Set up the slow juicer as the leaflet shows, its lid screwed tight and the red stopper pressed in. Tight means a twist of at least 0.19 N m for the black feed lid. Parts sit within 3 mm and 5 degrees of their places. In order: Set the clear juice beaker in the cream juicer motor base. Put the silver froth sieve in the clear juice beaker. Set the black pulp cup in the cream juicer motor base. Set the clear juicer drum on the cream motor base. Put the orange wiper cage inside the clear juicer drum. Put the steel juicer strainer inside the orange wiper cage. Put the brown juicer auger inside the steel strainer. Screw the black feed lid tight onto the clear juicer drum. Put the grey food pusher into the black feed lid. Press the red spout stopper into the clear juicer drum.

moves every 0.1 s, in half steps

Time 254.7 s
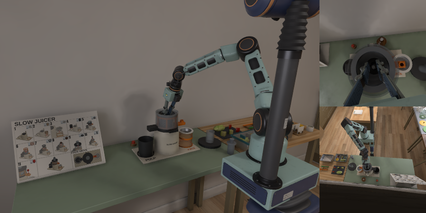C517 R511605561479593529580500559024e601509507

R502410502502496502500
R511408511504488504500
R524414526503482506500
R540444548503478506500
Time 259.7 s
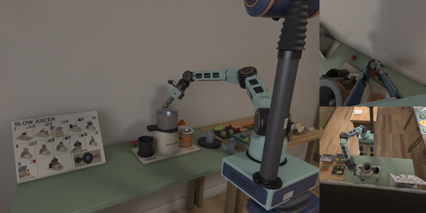C517 R508607600445581521536500593019e613543529

R498398482500516500500
R494402473500516500500
R495406465500516500500
R494412451500514500500
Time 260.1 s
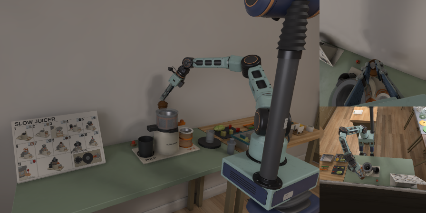C517 R507586595448581528547500588019e613528522

R494420437500514500500
R499434426500514500500
R504452416500514500500
R513470407498514500500
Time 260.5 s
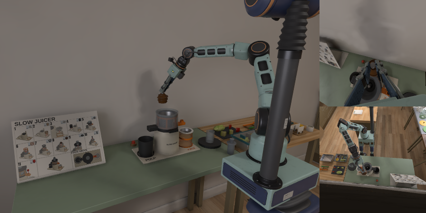C517 R507571579452581534556499583019e615512510

R519488403498516500500
R524516416498514500500e511440423
R524544432498512500500e502454434
R518572461498510500500e491476467
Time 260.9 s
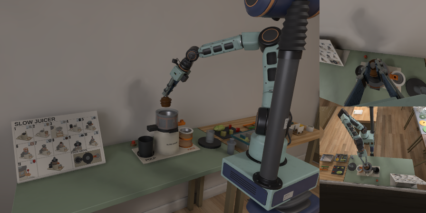C517 R511574561455581538565500576019e618499493

R507586485500506500500e480494496
R500578496
R500554498
R502526498
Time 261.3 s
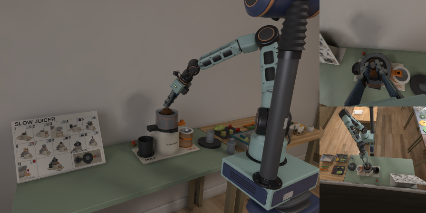C517 R512590559456581540567500574019e614498494

R502508500
hold
hold
hold
R500504500
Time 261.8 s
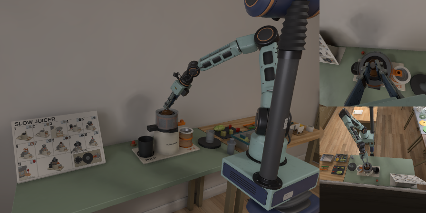C517 R513591559456581540567500574019e614498494

R500508500
R500510500
R500508498
R500508500
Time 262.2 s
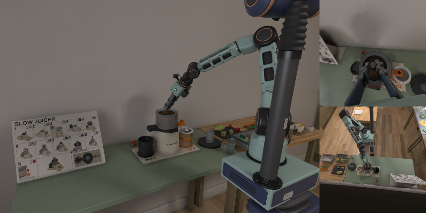C517 R513593559456581540567500574019e613499494

R500510500
R500510500
R500510500
R500508500
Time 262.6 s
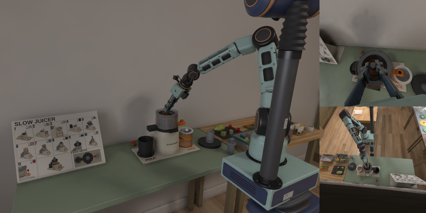C517 R513596559456581540567500574019e612499495

R500508500
R500508500
R500508500
R500510500
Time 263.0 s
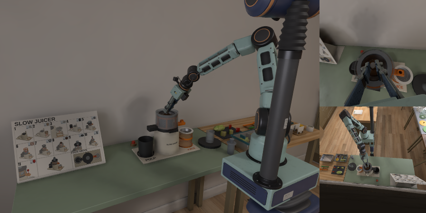C517 R513598559456581540567500574019e611499495

R500510500
R500510500
R500508500
hold
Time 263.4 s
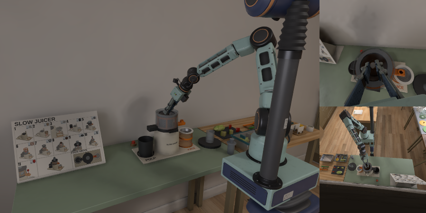C517 R513600559456581540567500574019e610499496

hold
R500504500498502498517
hold
R500502500500500500500
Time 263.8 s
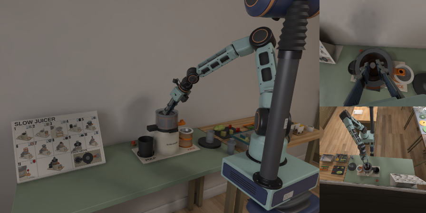C517 R513600559457581539568500574030e610500496

hold
hold
hold
hold
hold
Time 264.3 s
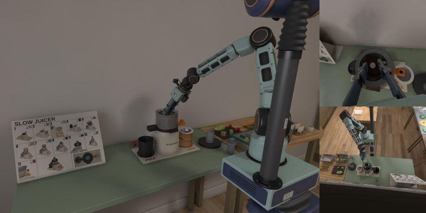C517 R513600559457581540568500574036e610499496

R502478498
R504454496
R514434495496502498500
R524430498494504495500
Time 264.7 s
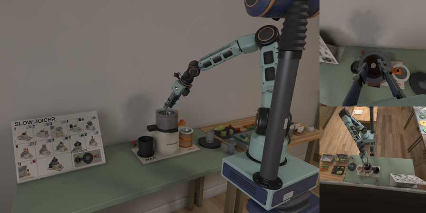C517 R515589558458582539568500573036e614498493

R547452508491504491500
R570482521487504489500
R586512530485506489500
R589530532485506489500
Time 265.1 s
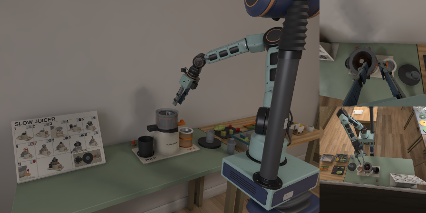C517 R530587563466588532571501570036e623500494

R587540532485506489500
R589544536485508487540
R585546534487508487540
R585546532487506487540
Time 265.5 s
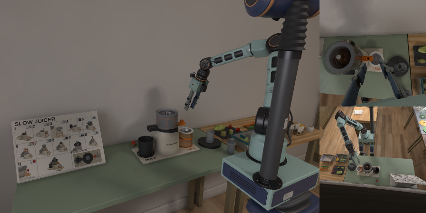C517 R549596570476594524575502567052e630506499

R585548532487506487538
R583548532485508487500
R581550532485508487500
R579552531487506487500
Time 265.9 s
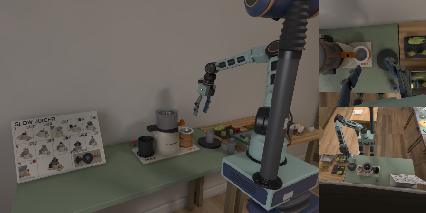C517 R567607577486598514578502563084e634513505

R579560531487506487500
R572564529487508487500
R562574524485508487500
R549576518487506489500
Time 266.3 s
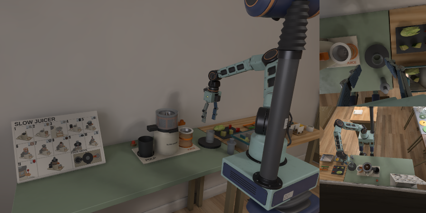C517 R582622583495600504581502558084e635522513

R531570511491504491500
R516552503495504491500
R504526500
hold
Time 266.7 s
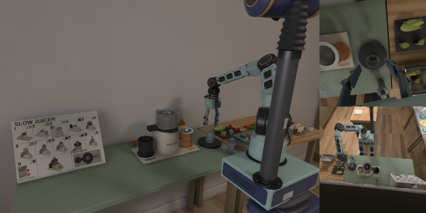C517 R585631584500600500582500557084e633529518

R500498500500500500500
hold
hold
R498518502
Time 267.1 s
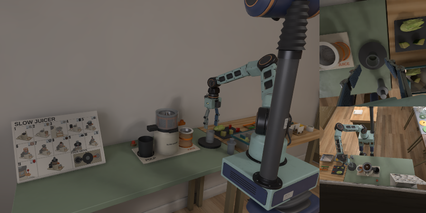C517 R585631584500600500582500557084e633529518

R498536502
R500550502
R500552500
R500550498
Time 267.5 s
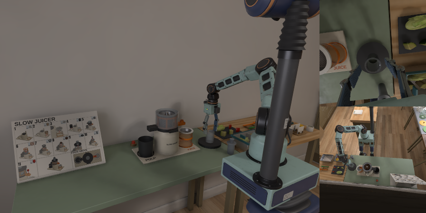C517 R585642584500600499582500557084e633533521

R500540498
R502522500
R500506500
hold
R500500500500500500460
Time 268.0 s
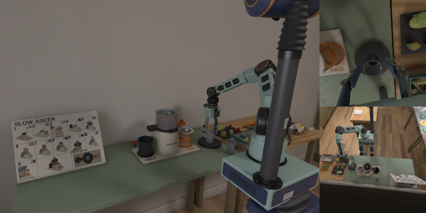C517 R585646584500600500582500557084e633536522

R500500500500500500460
R500500500500500500460
R500500500500500500460
R500500500500500500469
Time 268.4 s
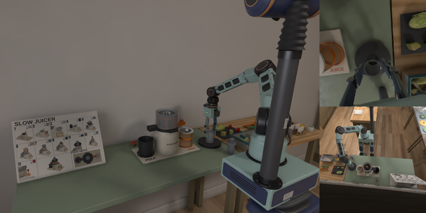C517 R585646584500600500582500557054e633536522

hold
hold
hold
hold
hold
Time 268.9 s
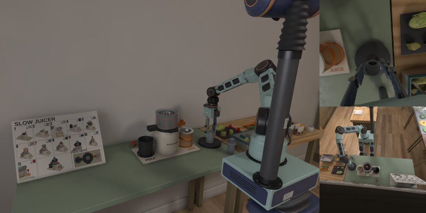C517 R585646584500600500582500557054e633536522

R498476500
R498448500500496500500
R496416500500482500500
R492400497500466500500
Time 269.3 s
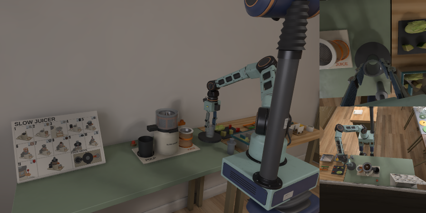C517 R584633584500600500577500564054e633531519

R482394494500456500500
R471396491500452500500
R459402488498452500500
R451408483498452500500
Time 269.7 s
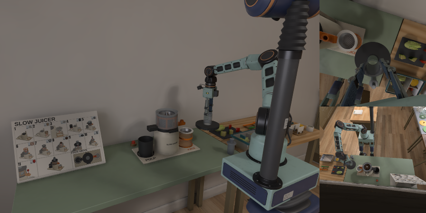C517 R577611581500600499549501587054e632524515

R441410483500450500500
R436412478500448500500
R434418480500450500500
R430420479500450500500
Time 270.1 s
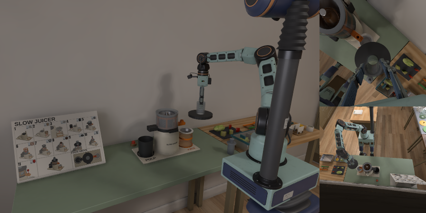C517 R563592577500600500512500599054e625519514

R430424478500452500500
R428426477500452500500
R424424477500450500500
R424426475500450500500
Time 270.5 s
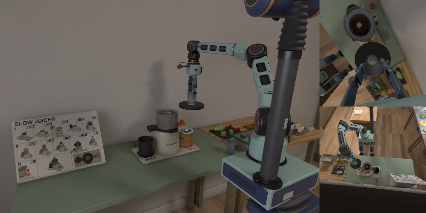C517 R547576572500600499475501597054e614517514

R424428475500450500500
R424430477500450502500
R420430477500450502500
R418434474500450500500
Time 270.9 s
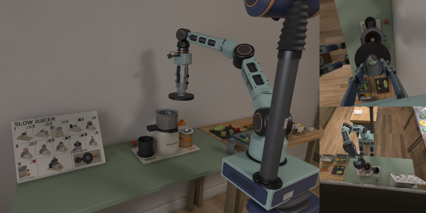C517 R530561566500600499441501581054e598517515

R414446472502452500500
R414466472502452500500
R430508478502456500500
R449550485500460500500
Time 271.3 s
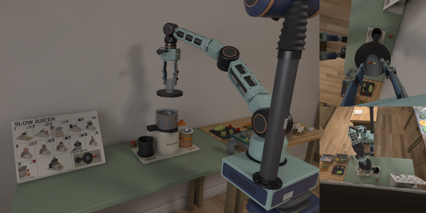C517 R514558561500600500417500555054e580520512

R474582494500468502500
R490594497500478502500
R500580498498488502500
R500558500
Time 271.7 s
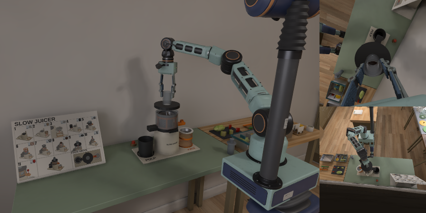C517 R511576560500600499409500542054e585525518

R500530500
hold
hold
hold
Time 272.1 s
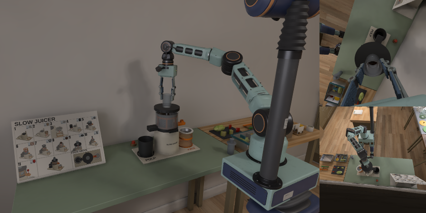C517 R511578560500600499410500543054e587526519

R502510500
R502522498502500500500
R502528498
R500524500
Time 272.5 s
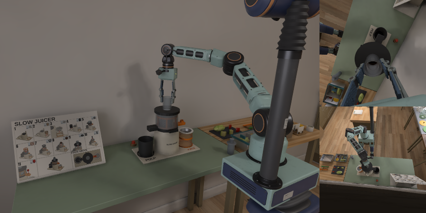C517 R512583560500600500410500543054e589526520

R498514500
R500504500
hold
hold
R500500500500522500500
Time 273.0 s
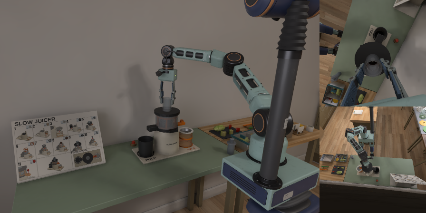C517 R511584560500600500410500543054e589527520

R500500500500550500500
R500500500500574500500e498496498
R500500500500592500500
R500500500500600500500
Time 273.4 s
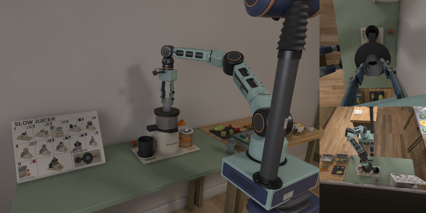C517 R511585560500600500442500582054e588526519

R500500500500604498500
R500500500500602498500
R500500500500600500500
R500500502500600500500
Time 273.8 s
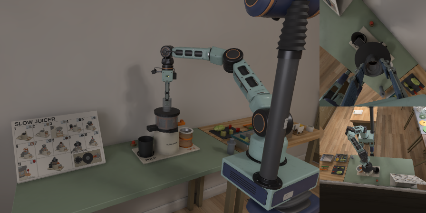C517 R511585560500600500516500599054e587522516

R500500502500600500500
R500500502500600500500
R500500502500602500500
R502500500500600500500
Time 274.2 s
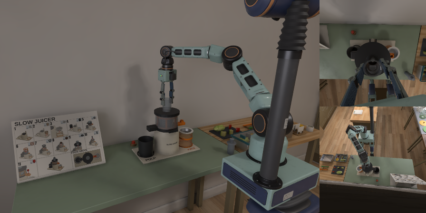C517 R511585560501600499580500561054e585519514

R502500500500596500500
R502500500500584500500
R502500500500572500500
R502500500500558500500
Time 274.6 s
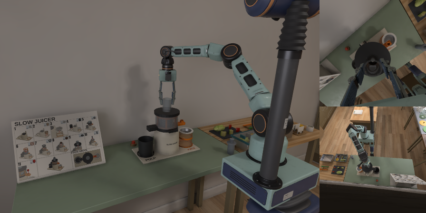C517 R511585560500600499600500501054e584517511

R502500500500548498500
R502500500500538498500
R502500500500530498500
R502500500500526498500
